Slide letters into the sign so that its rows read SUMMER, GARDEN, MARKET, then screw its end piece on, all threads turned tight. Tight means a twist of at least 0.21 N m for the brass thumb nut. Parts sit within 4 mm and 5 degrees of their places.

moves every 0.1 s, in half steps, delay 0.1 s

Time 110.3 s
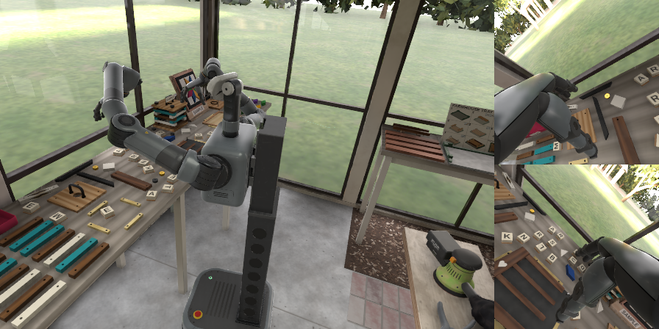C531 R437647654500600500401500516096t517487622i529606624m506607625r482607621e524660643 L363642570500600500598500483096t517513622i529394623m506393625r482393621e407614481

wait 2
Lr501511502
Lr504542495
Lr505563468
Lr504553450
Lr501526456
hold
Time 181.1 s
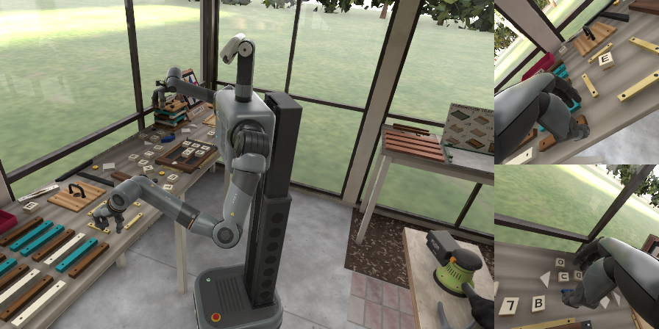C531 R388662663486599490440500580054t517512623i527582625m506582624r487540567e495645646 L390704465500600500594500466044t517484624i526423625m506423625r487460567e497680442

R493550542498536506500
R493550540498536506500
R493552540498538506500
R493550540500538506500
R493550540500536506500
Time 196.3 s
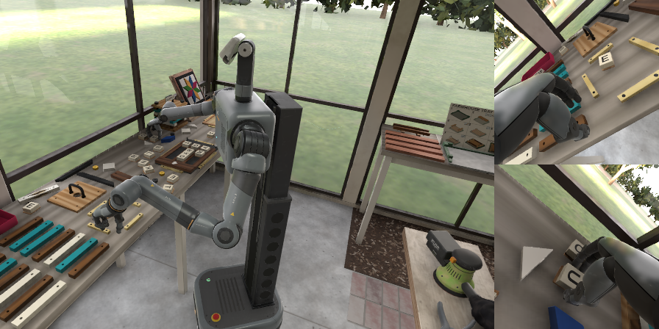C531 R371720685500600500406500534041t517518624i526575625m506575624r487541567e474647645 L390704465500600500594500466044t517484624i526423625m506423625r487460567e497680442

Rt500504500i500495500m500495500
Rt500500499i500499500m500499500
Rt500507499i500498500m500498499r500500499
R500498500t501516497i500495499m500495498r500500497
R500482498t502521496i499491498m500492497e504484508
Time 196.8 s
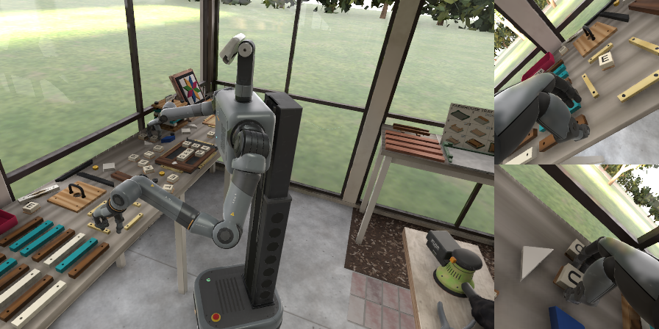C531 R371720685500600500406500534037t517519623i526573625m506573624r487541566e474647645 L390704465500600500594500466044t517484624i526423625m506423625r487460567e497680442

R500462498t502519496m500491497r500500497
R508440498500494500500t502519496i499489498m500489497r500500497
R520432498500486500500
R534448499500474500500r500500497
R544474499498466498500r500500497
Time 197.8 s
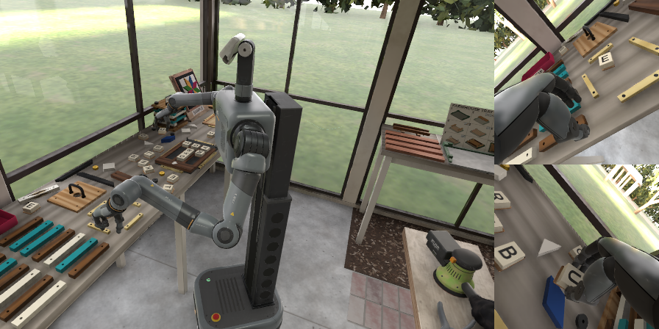C531 R387705684500600500400500494035t517521623i526572625m506572624r487542557e489637650 L390704465500600500594500466044t517484624i526423625m506423625r487460567e497680442

R548500501498464498500
R550502501498462498500
R548500499500462500500
R548500499500462500500
R550500499500462498500
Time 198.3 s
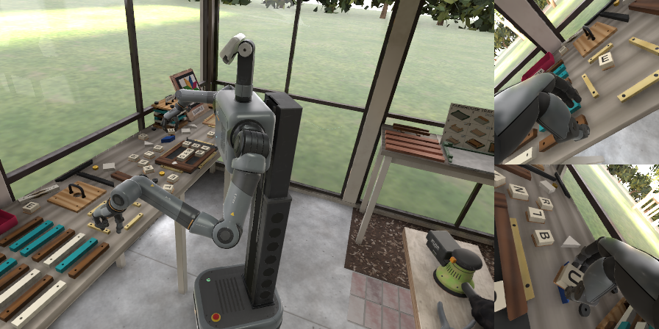C531 R399705684499600500407500463035t517521623i526572625m506572624r486542557e492638649 L390704465500600500594500466044t517484624i526423625m506423625r487460567e497680442

R548502499500462498500
R548504501500462498500e500494502
R548504501498462498500
R548504499498464498500
R546506499500464500500
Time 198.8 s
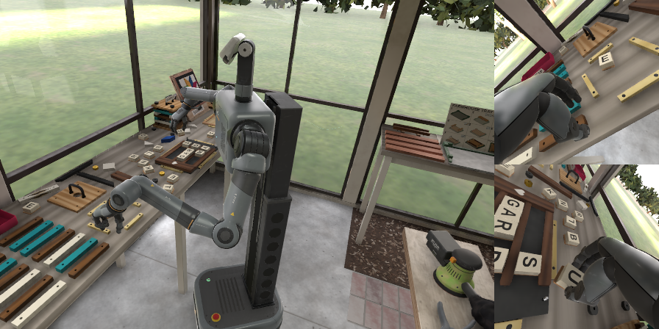C531 R413706684500600500428500431035t517521623i526572625m506572624r486542557e494638649 L390704465500600500594500466044t517484624i526423625m506423625r487460567e497680442

R548506499500462500500
R548506499500462498500
R546506499500464498500
R542506499500466498500
R536504499500472498500
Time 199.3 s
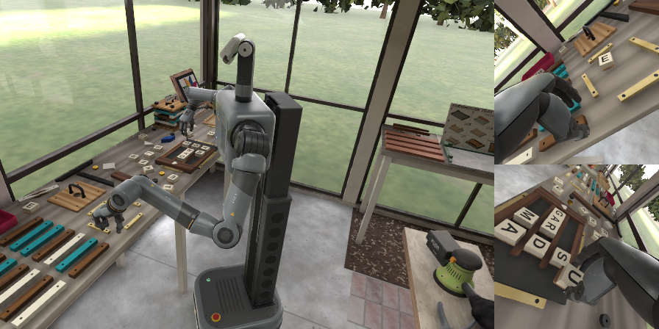C531 R424707684499600500452500412035t517521623i526572625m506572624r486542557e494638649 L390704465500600500594500466044t517484624i526423625m506423625r487460567e497680442

R522502498500484498500
hold
R500500500
R498500500500500500500
R500502500
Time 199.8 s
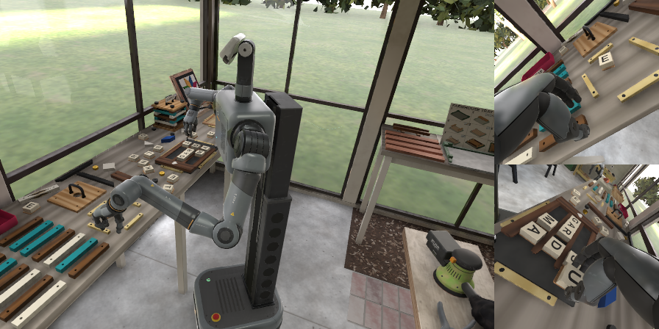C531 R429708684500600500465500406035t517521623i526572625m506572624r486542557e494638649 L390704465500600500594500466044t517484624i526423625m506423625r487460567e497680442

R500512502498500500500
R502524504496500500500
R502530506496500498500
R500532504496500498500
R500528502e480508500
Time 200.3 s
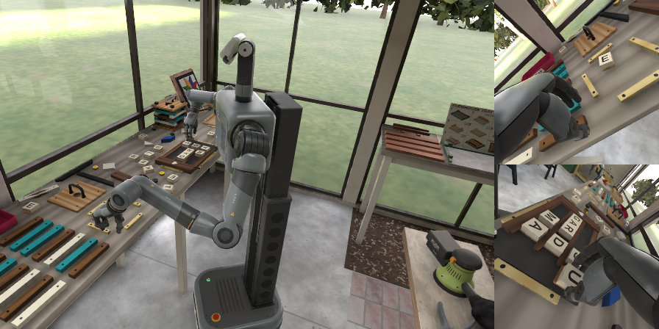C531 R430713684501600497465498406035t517521623i526572625m506572624r486542557e489641648 L390704465500600500594500466044t517484624i526423625m506423625r487460567e497680442

R500524500e490502498
R498512492
R494504482
R491502472
R487502462t502515497i499492498m500493498
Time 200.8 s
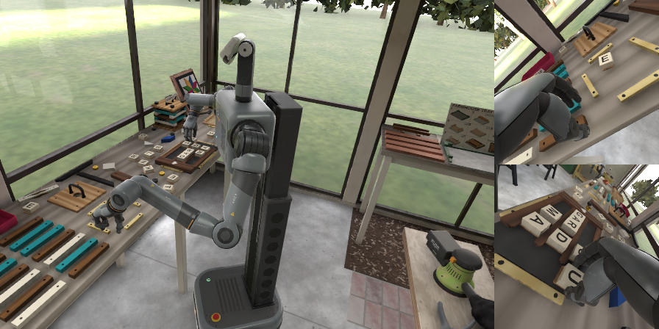C531 R429717682501600497465497406035t517521623i526572625m506572624r486542557e490642648 L390704465500600500594500466044t517484624i526423625m506423625r487460567e497680442

R481502450t500505499i500497499m500498499
R479502444t500499500i500501500m500501500
R483502450t500499500i500502500m500502500
R489502464t500499500i500502500m500502500
R492500482t500499500i500503500m500503500
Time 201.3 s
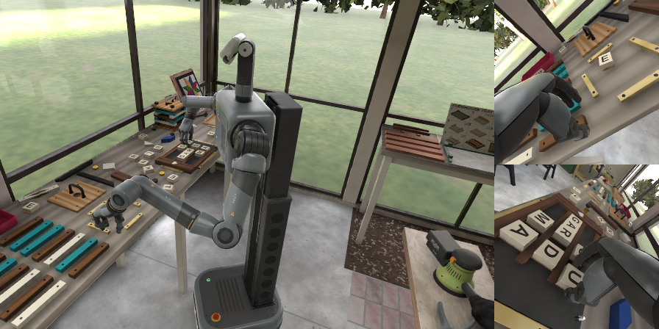C531 R424717670501600497465498406039t517518624i526573625m506573624r486542557e496642647 L390704465500600500594500466044t517484624i526423625m506423625r487460567e497680442

R498500494t500497500i500503500m500504500
Rm500503500
Rt500499500m500501500
Ri500501500
R500490500r500499504
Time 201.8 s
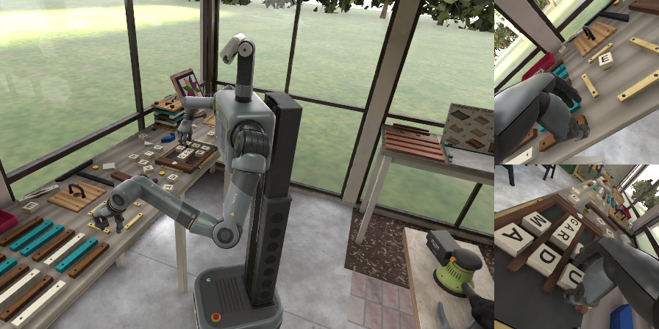C531 R423717668501600497465497406044t517516624i526576625m506577624r486542557e496643647 L390704465500600500594500466044t517484624i526423625m506423625r487460567e497680442

R500476500r500498506
R500460498t500495500i500505500m500505500r500498507
R500444498r500499506
R500446498502498502500
R500464498504498502500r500500503e514478504
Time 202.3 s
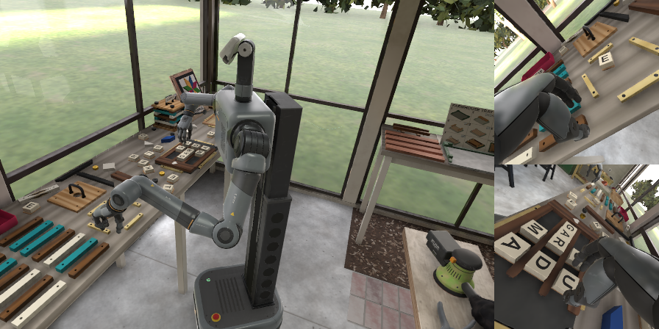C531 R423708668501600497465498406052t517512624i527581625m506581624r487540565e499638648 L390704465500600500594500466044t517484624i526423625m506423625r487460567e497680442

R500484498504500500500
R498494500
hold
R500500500
hold
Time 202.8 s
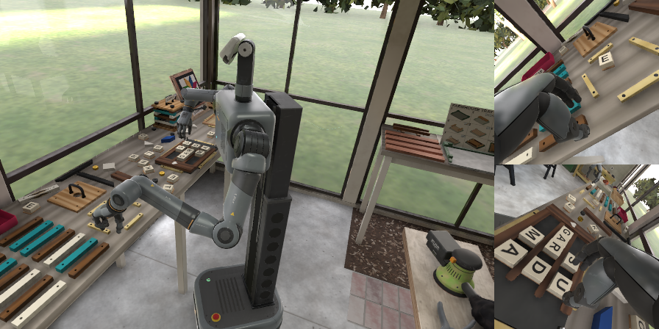C531 R423704668500600500465500406054t516511623i527582625m506581624r487540567e500636649 L390704465500600500594500466044t517484624i526423625m506423625r487460567e497680442

B497500504
B488500516
B475499535
R504498500 L508496498 B464498552
R506496498 B456497563
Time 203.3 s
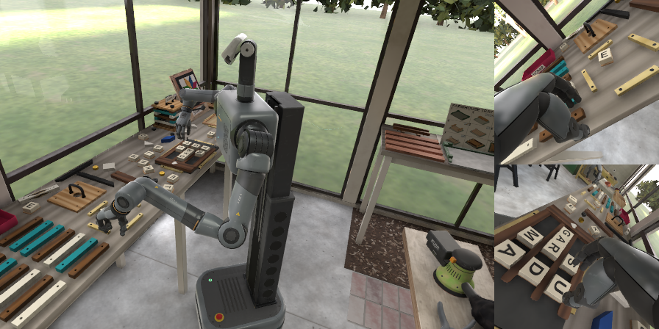C531 R420705664501600500472500404054t516511623i527582625m506581624r487540567e499636650 L400705459501600500596499472044t517484624i526423625m506422625r487460567e513680443

B451497566
B451497565
R498502502 B455498559
B463498548
B474499534
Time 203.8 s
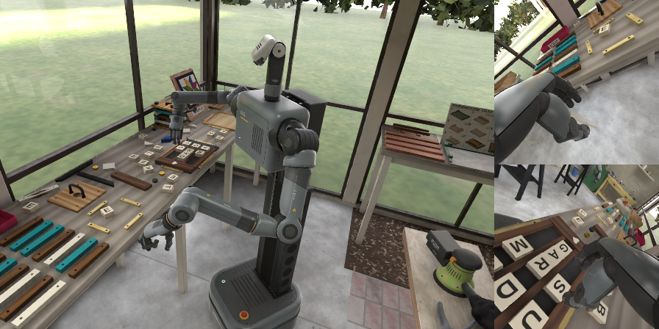C531 R416704648500600500495500400054t516511623i527582625m506581624r487540567e494636652 L445704444500600500600500495044t517484624i526423625m506422625r487460567e556680455

R498502500 B488500517
L492504498 B502500506
R496502500500500500500 B516500508
B530500519
R494500494 B542501530
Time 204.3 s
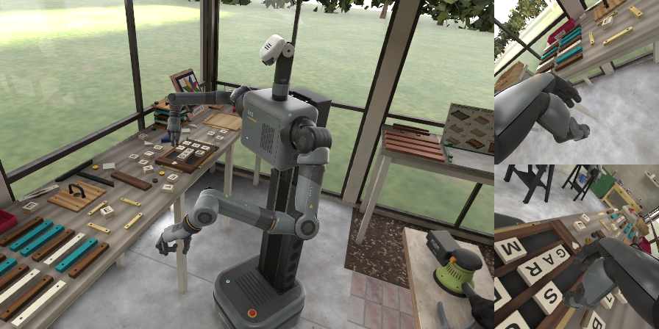C531 R411704642500600499500499400054t517511623i527582625m506581624r487540567e487637648 L451704439499600500600501501044t517484624i526423625m506422625r487460567e558680453

B551502538
B558502542
R498500496 L500502496 B562502542
B563502541
L502500500 B560502540
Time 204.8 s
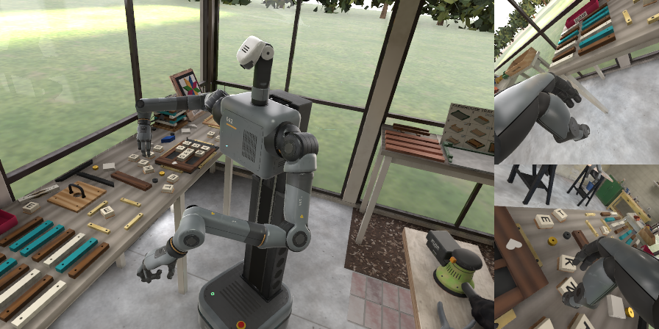C531 R376704602500600500515500401054t517511623i527582625m506581624r487540567e449637618 L444704407500600500599500515044t517484624i526423625m506422625r487460567e548680437

B553502536
B544502529
B532501520
B519501510
R506500510 L502494508
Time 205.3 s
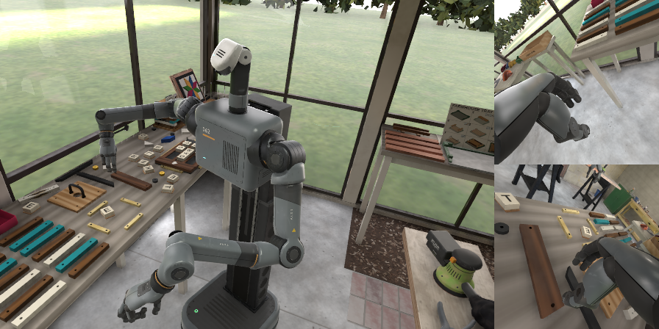C531 R351704567500600500526500403054t517511623i527582625m506581624r487540567e426637595 L442705381500600501597500526044t517484624i526423625m506422625r487460567e542680424

hold
R504498506
hold
hold
hold
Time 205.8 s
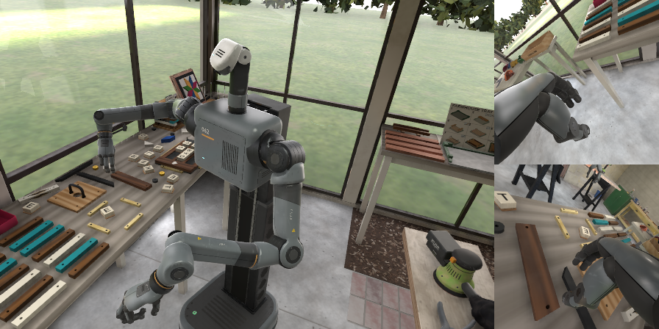C531 R352704568500600500526500403054t517511623i527582625m506581624r487540567e426637595 L442704382500600500597500526044t517484624i526423625m506422625r487460567e542680424

hold
hold
hold
hold
R486494486500512500500 B500500500
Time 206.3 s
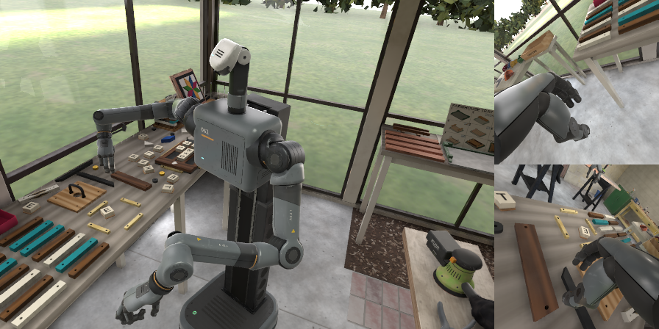C531 R352704567500600500526500403054t517511623i527582625m506581624r487540567e426637595 L442704382500600500597500526044t517484624i526423625m506422625r487460567e542680424

R471488473500524500500
R461484463500532500500
R457484459500536500500
R455484459500538502500
R455484459500538502500e490494498
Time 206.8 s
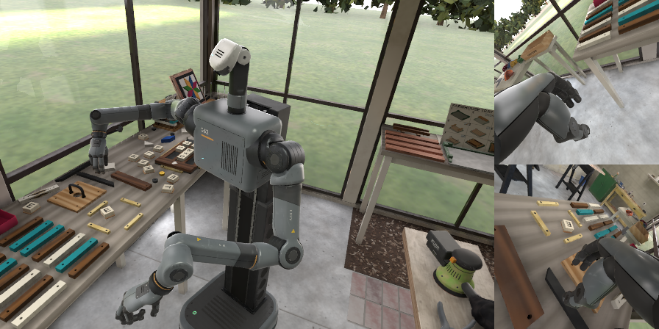C531 R343701559501600500501500400054t517511623i527582625m506581624r487540567e424637594 L442704382500600500597500526044t517484624i526423625m506422625r487460567e542680424

R457486459500538502500
R457488459500538502500
R457488459500540502500
R459488459500540500500
R461490461498538500500
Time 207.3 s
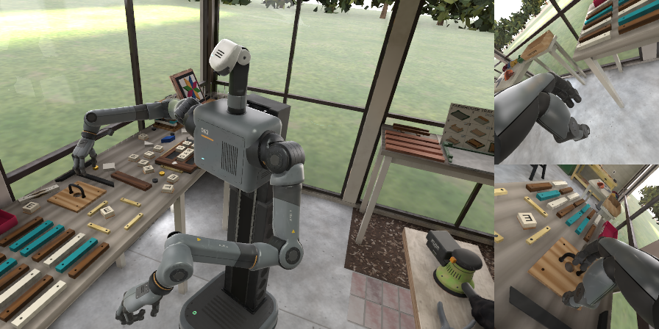C531 R331698549500600500465500406054t517511623i527582625m506581624r487540567e420635593 L442704382500600500597500526044t517484624i526423625m506422625r487460567e542680424

R461494463498538502500
R461496465500538502500e480482494
R463498465500538502500
R465500465500538502500
R467504465500538502500
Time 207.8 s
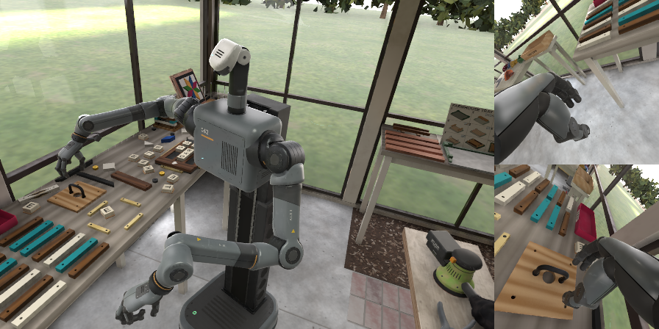C531 R320696539500600500435500424054t517511623i527582625m506581624r487540567e414632591 L442704382500600500597500526044t517484624i526423625m506422625r487460567e542680424

R465506465500538502500
R465510465500540500500
R465510463500540500500
R465512463500540502500
R465514463500538502500
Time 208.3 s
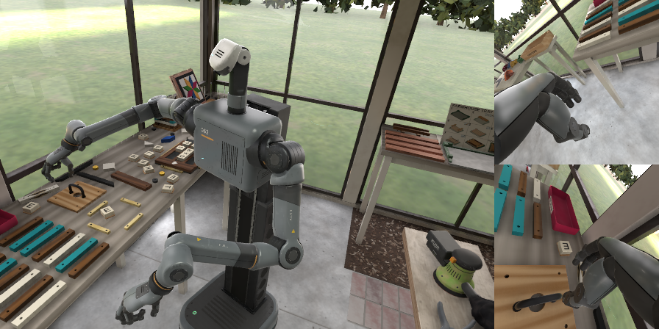C531 R311699529501600500412501452054t517511623i527582625m506581624r487540567e407634584 L442704382500600500597500526044t517484624i526423625m506422625r487460567e542680424

R465516463500538502500
R465516463500540502500
R465518463500540500500
R465518461500540500500
R463518461500538502500
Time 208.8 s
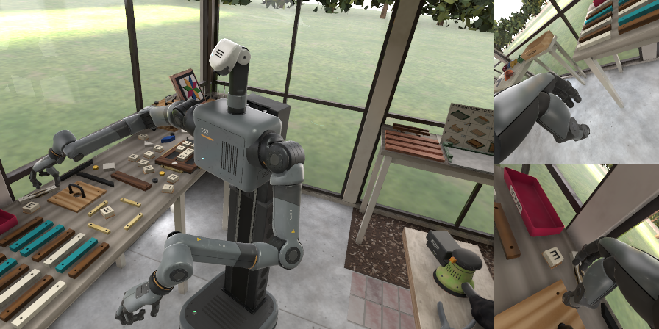C531 R301704519501600500401501487054t517511623i527582625m506581624r487540567e399644571 L442704382500600500597500526044t517484624i526423625m506422625r487460567e542680424

R463520461500538502500
R465520461500538502500
R469518463500534502500
R475516469500528502500
R484508482500518502500
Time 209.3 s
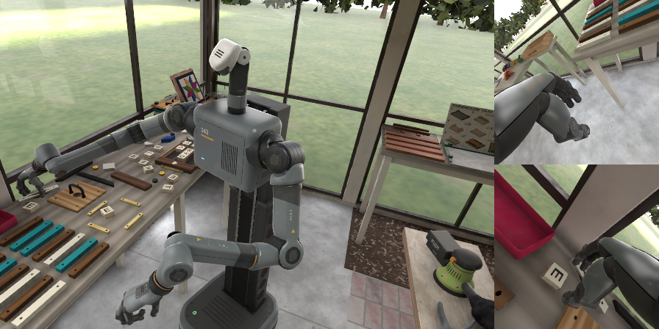C531 R292709508500600500402500520054t517511623i527582625m506581624r487540567e392652552 L442704382500600500597500526044t517484624i526423625m506422625r487460567e542680424

hold
hold
hold
hold
hold
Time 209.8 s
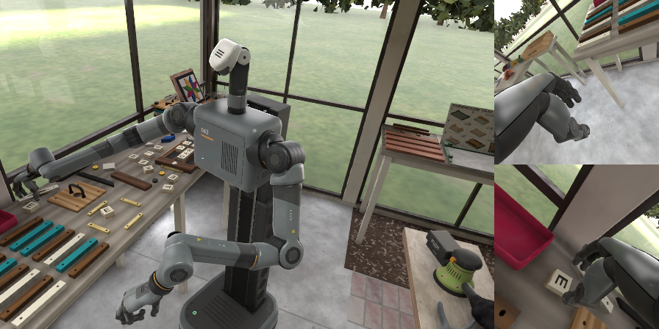C531 R291710507500600500403500525054t517511623i527582625m506581624r487540567e391653550 L442704382500600500597500526044t517484624i526423625m506422625r487460567e542680424

R498514494500498500500
R498526488
R498536488
R498538492t500504500i500497500m500498500
R500536496t500506500i500495500m500496500
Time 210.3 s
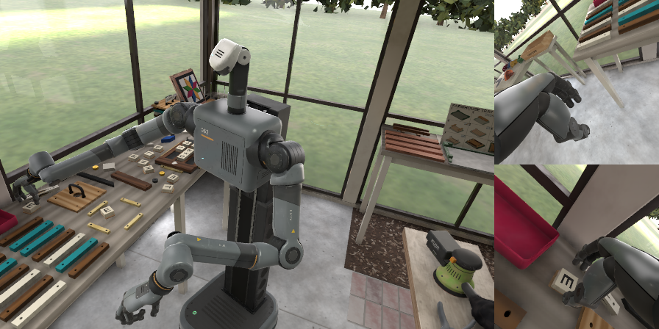C531 R290714505500600500403500524054t517511623i527582625m506581624r487540567e391654547 L442704382500600500597500526044t517484624i526423625m506422625r487460567e542680424

R500528500
R500518502t500505500i500495500m500496500
Rt500504500i500495500m500496500
R500500500t500504500i500495500m500496501
Rt500504500i500495500m500496501
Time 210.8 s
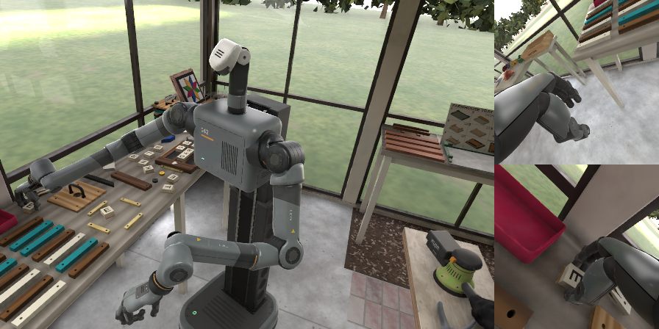C531 R290721505500600500403500524040t517519624i526574625m506575624r487540567e392656544 L442704382500600500597500526044t517484624i526423625m506422625r487460567e542680424

Rt500499500i500501500m500496500
Ri500501500m500494500
R500496500t501505499i500497499m500498499
R500484500t501515498i499492499m500496499r500500497
R502468500t502522495i499489498m500493497e494484516
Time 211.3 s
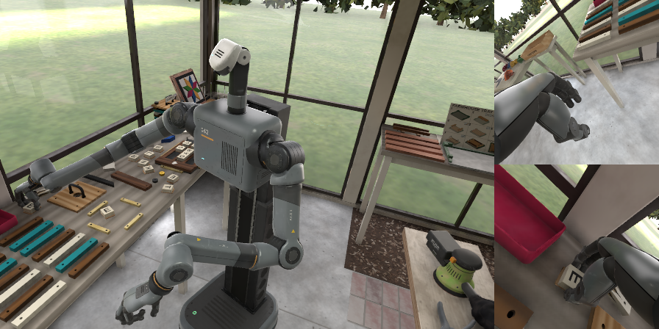C531 R290720505500600500403500524037t517518624i526572624m506572625r487540567e391656545 L442704382500600500597500526044t517484624i526423625m506422625r487460567e542680424

R504442500t501521495m500492497r500500497
R508422502i499489498m500490497r500500497
R526424505r500500497
R546436509500500498500r500500497
R562444511r500500497
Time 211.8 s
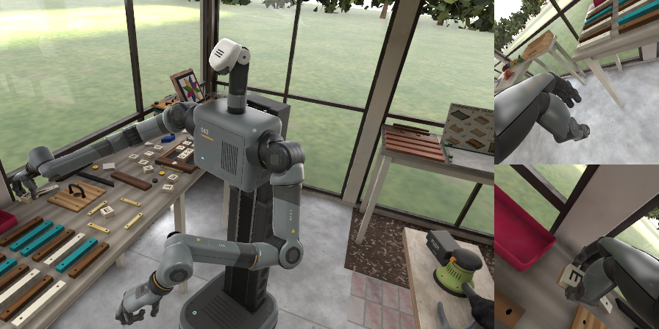C531 R294704506499600500403499524035t516521623i526572625m506572625r487540562e392651555 L442704382500600500597500526044t517484624i526423625m506422625r487460567e542680424

R568450510
R556464507t503520496r500501497
R538476505
R518488502
R506496500r500501499
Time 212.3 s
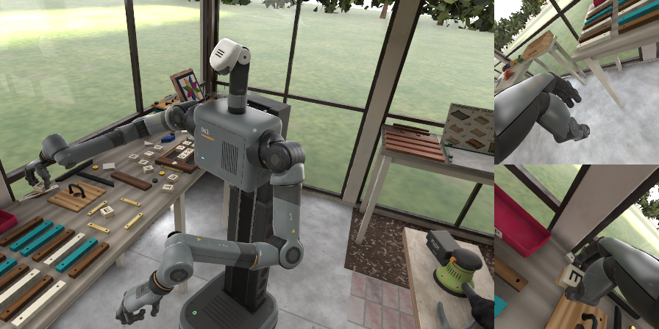C531 R307693508499600500403499525035t516521623i526572625m506572625r487541558e397648566 L442704382500600500597500526044t517484624i526423625m506422625r487460567e542680424

hold
hold
R500500500
B500500495
B500500486
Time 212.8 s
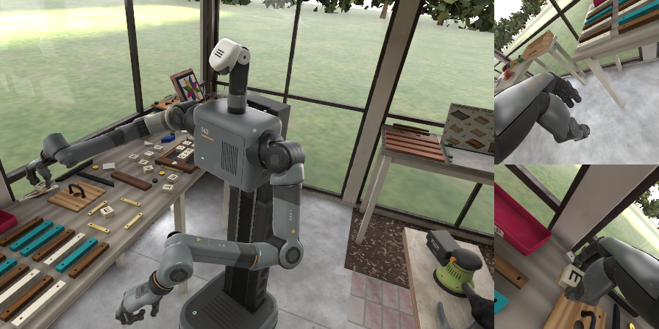C531 R307693508500600500403500525035t517521624i526572625m506572625r487542557e397648566 L441704382500600500597500526044t517484624i526423625m506422625r487460567e542680424

B500500474
R500500504 L498500502 B500500464
B500500455
R500500504 L498498502 B500500447
B500500439
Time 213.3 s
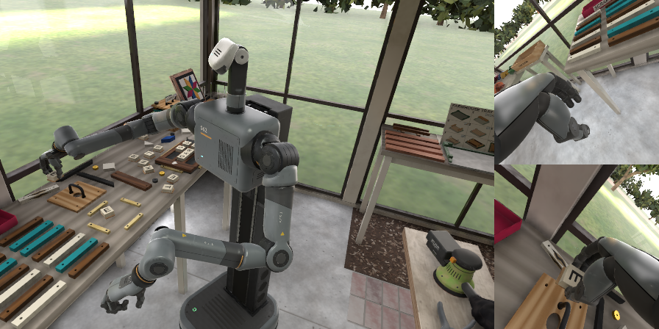C531 R309693532500600500407500536035t517521624i526572625m506572625r487542557e403648576 L427704390500600500599500515044t517484624i526423625m506422625r487460567e534680421

R500500502 L500500502 B500500433
L500500502 B500500427
B499500423
R502498502 B499500420
B500500418
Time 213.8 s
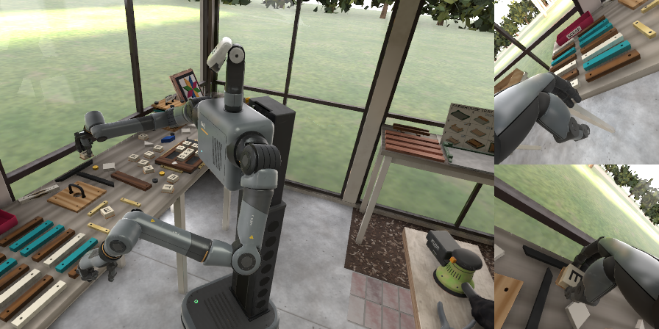C531 R324693587500600500421500561035t517521624i526572625m506572625r487542557e430648604 L397704418500600500599500486044t517484624i526423625m506422625r487460567e506680416

B500500417
R500500500 L500500500 B500500418
B500500420
B500500423
B500500428
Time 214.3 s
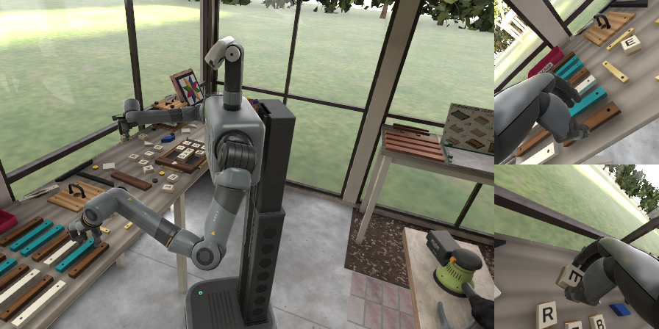C531 R352693633500600500440500580035t517521624i526572625m506572625r487542557e455648620 L376704450500600500591500460044t517484624i526423625m506422625r487460567e484680419

B500500434
L500500498 B500500442
R498498496 B500500450
B500500459
L500500496 B500500468
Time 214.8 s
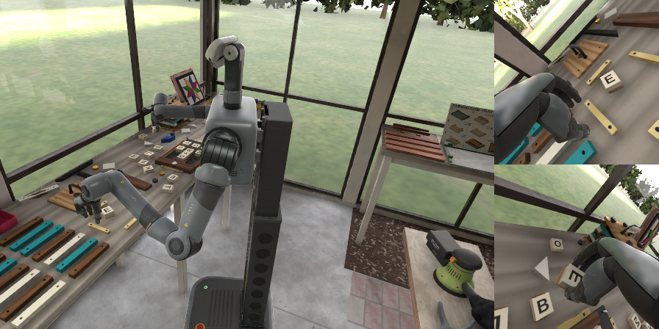C531 R386693665500600500461500592035t517521624i526572625m506572625r487542557e486648629 L367704482500600500579500439044t517484624i526423625m506422625r487460567e461680428

R498500498 B500500477
B500500487
R496498496 L500500498
R498498498
hold
